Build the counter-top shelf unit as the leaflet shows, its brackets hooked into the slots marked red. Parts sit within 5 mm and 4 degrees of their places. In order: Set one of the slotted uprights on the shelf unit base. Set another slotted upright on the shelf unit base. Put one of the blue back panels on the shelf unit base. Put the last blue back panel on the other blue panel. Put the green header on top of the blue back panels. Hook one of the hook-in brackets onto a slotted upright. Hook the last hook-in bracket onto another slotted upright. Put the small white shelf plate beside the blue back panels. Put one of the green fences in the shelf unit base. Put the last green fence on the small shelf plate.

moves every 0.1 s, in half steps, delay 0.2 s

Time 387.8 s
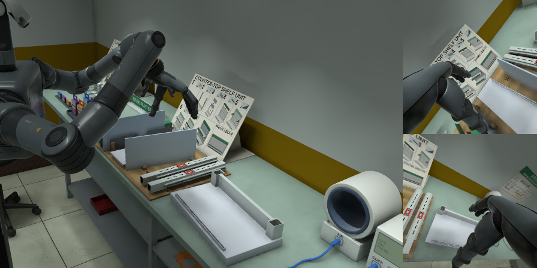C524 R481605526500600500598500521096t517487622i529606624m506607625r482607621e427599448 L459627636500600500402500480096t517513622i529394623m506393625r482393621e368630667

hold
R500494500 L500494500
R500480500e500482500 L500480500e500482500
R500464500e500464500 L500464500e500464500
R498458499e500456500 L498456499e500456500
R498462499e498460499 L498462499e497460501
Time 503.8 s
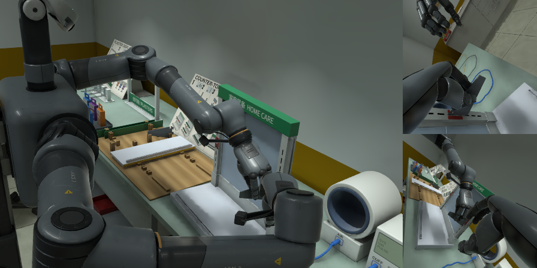C524 R539620427506587549506450587050t517513624i527580625m506580625r484580621e455592360 L540639475527596508458504591000t517459623i524446625m506446624r487447621e454576554

L502504501
L500508500
L499512502
hold
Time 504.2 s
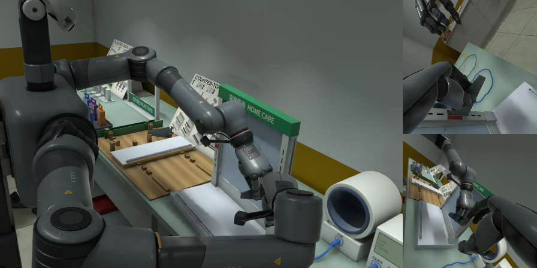C524 R538620427506587549506450587050t517513624i527580625m506580625r484580621e455592360 L540640475527596508458504591000t517459623i524446625m506446624r487447621e454576553

hold
L502502501
hold
Lt505471486i498521490m500508496r500502499
Lt502487495i499509496m500503498r500501500
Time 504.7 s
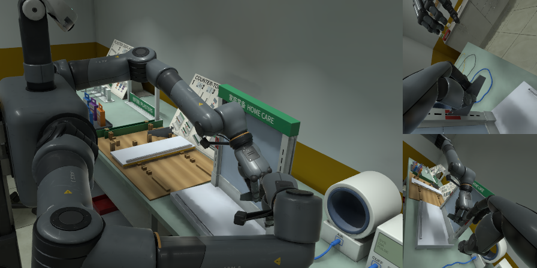C524 R538620427506587549506450587050t517513624i527580625m506580625r484580621e455592360 L540641475527596508458504591000t517459623i524446625m506446624r487447621e454577553

Lt500501500i500499500m500499500r500499500
Lt500501500i500499500m500499500r500499500
Lt500502500i500499500m500498500r500498500
Lt500502500i500498500m500498500r500497500
Lt500504500i500496500m500496500r500495500
Lt500510500i501489499m500491500r499491500
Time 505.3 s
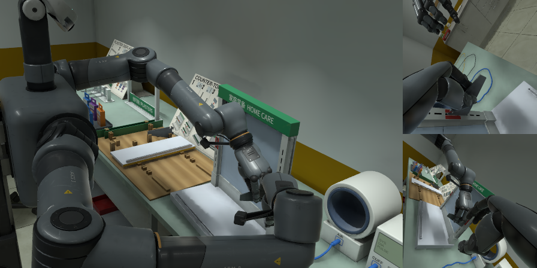C524 R538620427506587549506450587050t517513624i527580625m506580625r484580621e455592360 L540641475527596508458504591002t517462624i524444626m506444625r487445621e454577553

L498500499i501491499r499492500
Lt500506500i501495499
hold
Lr500499500
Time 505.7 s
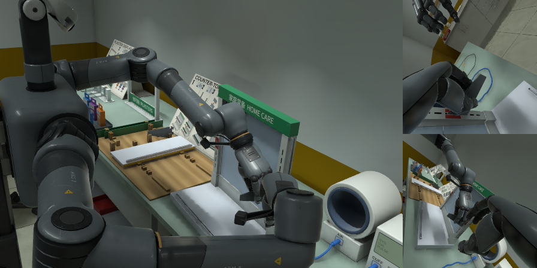C524 R539620427506587549506450587050t517513624i527580625m506580625r484580621e455592360 L540642475527596508458504591020t517471624i525434625m506435624r486436621e454577553

hold
hold
L497490501
L494480499
L490466497e494476503
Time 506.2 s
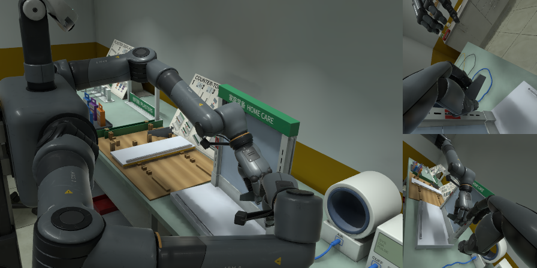C524 R539620427505587549506450587050t517513624i527580625m506580625r484580621e455592360 L540640475527596508458504591021t517472624i525435624m506435625r486435621e454576553

L487452495e491468504
L481438496e488464509
L475432504e483462518
L460446539500498500500e465460547
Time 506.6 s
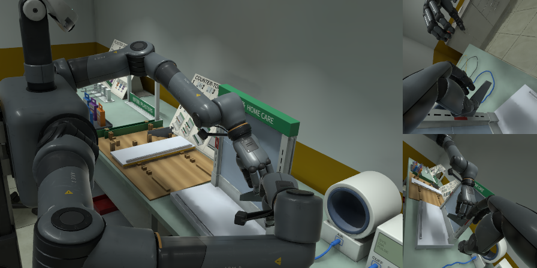C524 R539620427505587549506450587050t517513624i527580625m506580625r484580621e455592360 L537631474527596508458504591021t517472624i525435624m506435625r486435621e452570555

L448466576501496498500
L443484601501494498500
L441500612e429488586
L443510613502498501500
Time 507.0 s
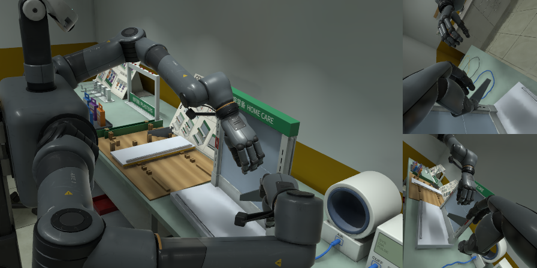C524 R539620427505587550506450586050t517513624i527580625m506580625r484580621e455592360 L527622488528595510456504590021t517472624i525435624m506435625r486435621e442563569

L445514609503496502500
L447516610e416506567
L445518612502498501500e414510559
L446520612e412512550
